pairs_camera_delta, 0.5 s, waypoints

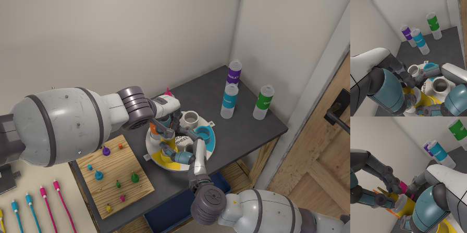R -15 75 962, -78 -35 52, 61 -65 46, 39, tips 22 30 153, 34 89 154, 9 89 154. L -22 39 921, 2 60 80, -47 71 -52, 14, tips 23 -41 152, 33 -74 153, 9 -79 154. Base. Camera 1757, -1 -59 -81

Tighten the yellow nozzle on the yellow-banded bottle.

R: position x=+0 y=+0 z=+0 rotation rx=+0.1 ry=+0.0 rz=+0.0 grip=-15 thumb thumb_x=+3 thumb_y=+35 thumb_z=-12 index index_x=-2 index_y=-18 index_z=-5 middle middle_x=-1 middle_y=-17 middle_z=-6 | L: position x=-2 y=-2 z=+0 rotation rx=+0.4 ry=+16.0 rz=+21.3 grip=-14 thumb thumb_x=-2 thumb_y=-28 thumb_z=-12 index index_x=-2 index_y=+12 index_z=-4 middle middle_x=-1 middle_y=+18 middle_z=-8 | base forward=+0 left=+0 turn_left=+0.0
